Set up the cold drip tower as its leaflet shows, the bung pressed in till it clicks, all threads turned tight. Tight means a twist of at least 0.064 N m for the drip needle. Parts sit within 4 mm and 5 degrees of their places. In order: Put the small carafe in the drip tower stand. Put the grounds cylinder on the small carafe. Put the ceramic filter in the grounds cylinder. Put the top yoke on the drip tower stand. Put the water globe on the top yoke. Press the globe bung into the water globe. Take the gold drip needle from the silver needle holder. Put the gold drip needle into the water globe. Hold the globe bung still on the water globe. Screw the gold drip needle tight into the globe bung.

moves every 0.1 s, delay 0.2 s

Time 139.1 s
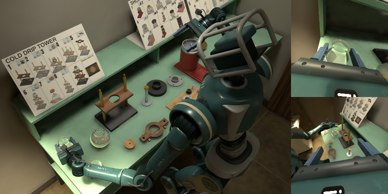C547 R541697527419546464455492589110e628733560 L396790446447528580583500556068e499767386

hold
L500500500
L500500500500500500470
hold
hold
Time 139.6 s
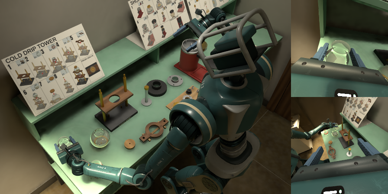C547 R541697527419546464455492589110e628733560 L395791447446528579583500556068e498767388

hold
hold
hold
hold
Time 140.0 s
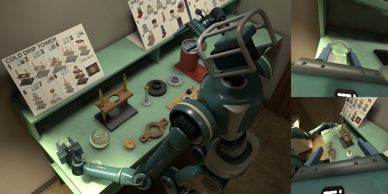C547 R541697527419546464455492589110e628733560 L395791447446528579583500556052e498767388

hold
R504504506499503499460 L500491500
R510509514499506498460 L501481500
R517515524498509496460 L505467500
R522520532497513495460 L512459499500501500500e504495478
R526523536496515494460 L523457499e511495473
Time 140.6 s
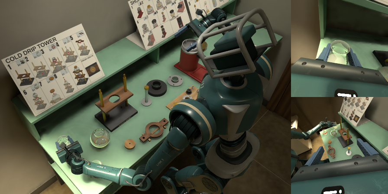C547 R543699530418547467459493591101e632734560 L395787447446528579583500556052e498766386

R528525538496516494460e542506482 L534460500e518495469
R529526540496517493466e536508480 L542465501e522496470
R529527541496517493500e529509480 L546470503501501500500e525498475
R529526541497517493500e523511481 L548476506e527501481
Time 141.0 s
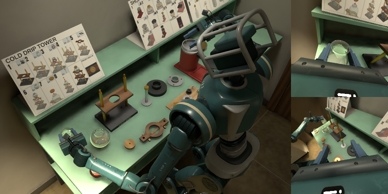C547 R554709545417552482480501598065e651736553 L404769446446528579583501556052e503764373

R530527541497517493500 L550481509e528504487
R530527540496517493500 L551486513501501500500e529507493
R529527540496517493500 L551491516e530511500
R529527540496517493500 L550499521
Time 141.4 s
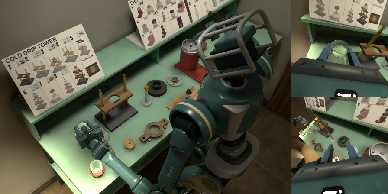C547 R567721563420560500505507600040e661741544 L425758449447528580583500556052e515764364

R530527541496518493500 L547505525500501500500
R531527541496518493500 L543511529
R531527540496517493500 L539517532
R530527539496517493500 L532522535
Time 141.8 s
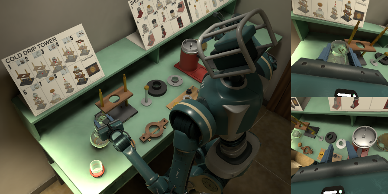C547 R580732581429568516532512594040e665744539 L447757458447528580584500555052e528770367

R530527539497517493500 L526526538
R531527539497517493500 L519530540
R531528539496517493500 L513531541501501500500
R530527538496517493500 L506531539
